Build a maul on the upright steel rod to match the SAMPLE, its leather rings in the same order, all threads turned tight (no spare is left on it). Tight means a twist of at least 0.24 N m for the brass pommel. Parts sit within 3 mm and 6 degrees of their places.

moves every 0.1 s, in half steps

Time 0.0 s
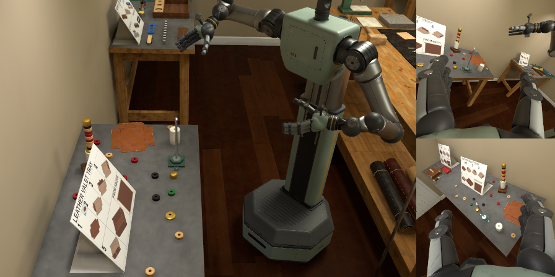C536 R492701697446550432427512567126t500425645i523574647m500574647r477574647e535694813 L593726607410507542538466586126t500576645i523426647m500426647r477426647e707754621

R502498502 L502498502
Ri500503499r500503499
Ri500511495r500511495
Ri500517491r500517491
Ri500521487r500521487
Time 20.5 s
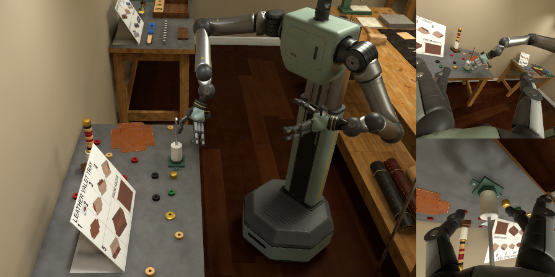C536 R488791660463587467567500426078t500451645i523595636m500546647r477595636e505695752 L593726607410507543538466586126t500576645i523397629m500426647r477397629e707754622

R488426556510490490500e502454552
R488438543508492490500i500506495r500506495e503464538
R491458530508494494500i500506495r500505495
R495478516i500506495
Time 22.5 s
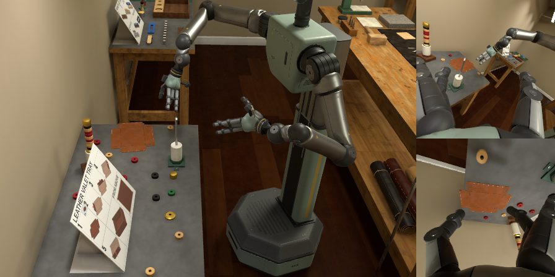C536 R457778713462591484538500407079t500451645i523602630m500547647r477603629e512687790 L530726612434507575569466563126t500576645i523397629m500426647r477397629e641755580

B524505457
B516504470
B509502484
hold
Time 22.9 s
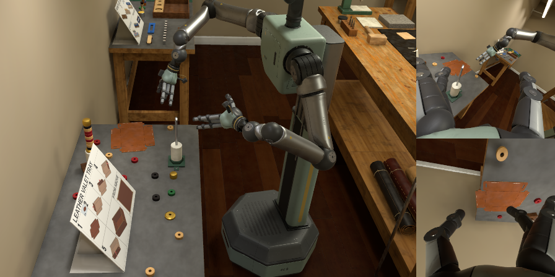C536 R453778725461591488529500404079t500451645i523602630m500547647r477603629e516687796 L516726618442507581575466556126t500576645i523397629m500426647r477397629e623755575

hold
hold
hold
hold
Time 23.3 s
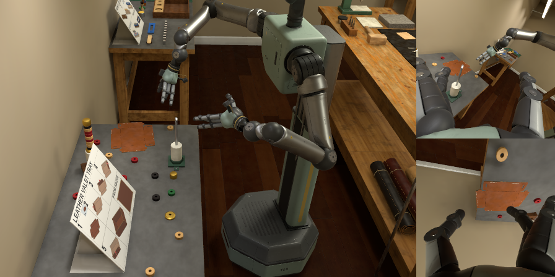C536 R454777725461591488529500404079t500451645i523602630m500547647r477603629e515687796 L517726618442507581575466557126t500576645i523397629m500426647r477397629e623755575

hold
hold
hold
L504498500473504537500t500498500m500502500
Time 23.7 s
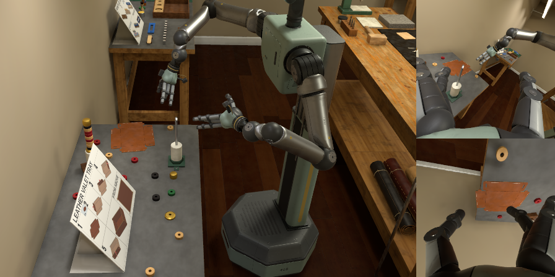C536 R454778725461591488529500404079t500451645i523602630m500547647r477603629e515687796 L516726618442507581575466557126t500576645i523397629m500426647r477397629e623755575

L502498500447506574500t500495500m500506500
L502500500437508588500t500492500m500509500
L502500502435508589500t500490500m500510500
L502500502435506587500t500490500m500510500
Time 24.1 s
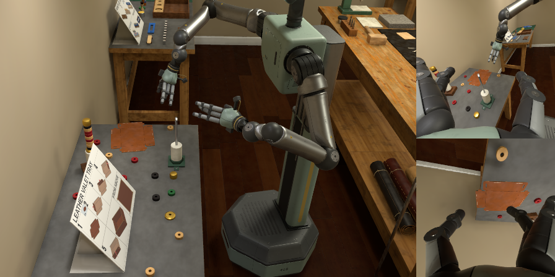C536 R453778725461591488529500404079t500451645i523602630m500547647r477603629e515687796 L516726618442507581576539551114t500568645i523397629m500435647r477397629e625752572

L502498500435508589500t500491500m500510500
L502498500435508591500t500493500m500511500
L502498500435508591500t500494500m500511500
L504500502437508586500t500494499m500511499
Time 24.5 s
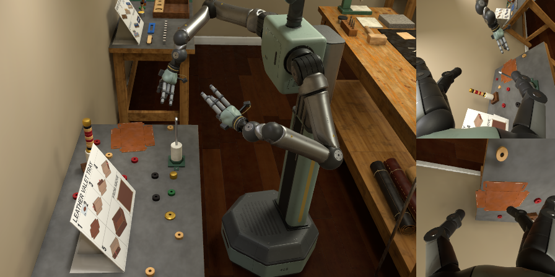C536 R453778725461591488529500404079t500451645i523602630m500547647r477603629e515687796 L516726618442507581531594514092t500558646i523397629m500448647r477397629e628749569

L502502498439508582500t500493499m500511495
L493516486460504554500t500492499m500511490
L483536473483502523500t500492499m500511487
L470558457488502512500t500491497m500505493
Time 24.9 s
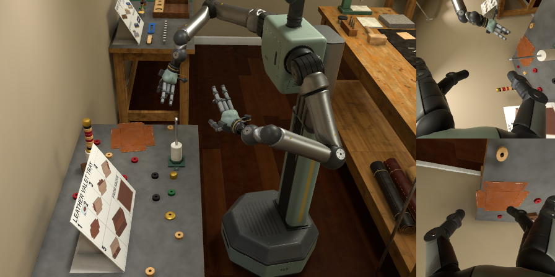C536 R454777725461591488529500404079t500451645i523602630m500547647r477603629e515687796 L514730615442507581489598484069t500551645i523397629m500464637r477397629e628747567

L464572445488502510500t500491494m500503494
L462576441486500509500t500491491
L464576441482500505500t500492492m500501498
L464576441478502503500t500495494
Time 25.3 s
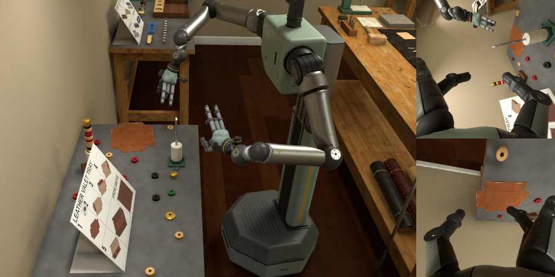C536 R453778725461591488529500404079t500451645i523602630m500547647r477603629e515687796 L505747602442512581482595473054t500539637i523397629m500467632r477397629e622742560

L462574443474502501500t500497495e447470466
L460574444470502497500t500498495
L462574443468502493500t500500502i500501501m500504499r500501501
L466568445466504489500t500502502i500501500m500501500r500501500
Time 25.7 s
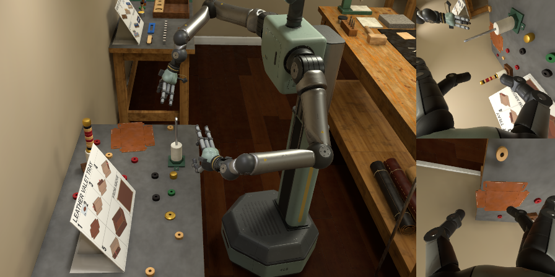C536 R453777725461591488529500404079t500451645i523602630m500547647r477603629e515687796 L496764589445529578482587455050t500535631i523397629m500467632r477397629e609734553

L470560453465504485500t500500501m500501500
L470554457463504485500t500499497i500499499m500498500r500499499
L473550463465504483500i500498498r500498498
L475546465467504483500m500499500
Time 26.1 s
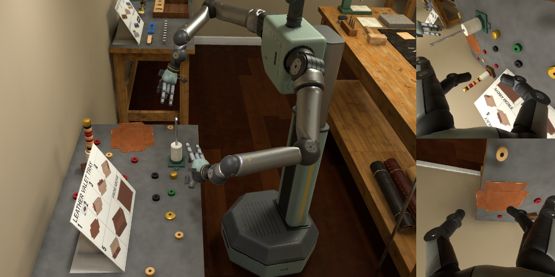C536 R453777725461591488529500404079t500451645i523602630m500547647r477603629e515687796 L489778579452554569489574434050t500535631i523401632m500467632r477401632e595728550

L475542469465504481500i500496496r500496496
L477540471465504481500i500497498r500497498e434476503
L479536473467504481500e434468503
L481534475467504481500i500496497r500496497e434464505
